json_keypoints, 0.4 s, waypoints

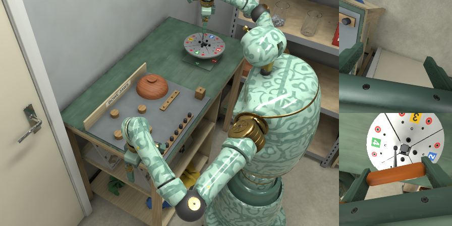R 486 -458 233, 0 -1 -100, 33 -94 0, 89. L 422 420 169, -1 0 -100, -1 100 0, 110. Base. Camera 74 994 1178, 26 -63 -74, -92 -40 2
{"right": {"points": [486.2, -457.6, 353.2, 468.0, -406.6, 232.9, 504.1, -509.8, 233.4]}, "left": {"points": [422.8, 419.7, 288.6, 421.2, 484.9, 168.7, 422.5, 354.9, 168.5]}, "base": [0.0, 0.0, 0.000]}

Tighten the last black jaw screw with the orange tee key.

{"right": {"points": [484.9, -458.0, 341.2, 450.7, -423.3, 220.8, 521.3, -493.1, 221.6]}, "left": {"points": [421.7, 419.8, 289.4, 421.6, 484.8, 169.4, 421.7, 354.8, 169.4]}, "base": [-0.2, -0.4, 0.000]}
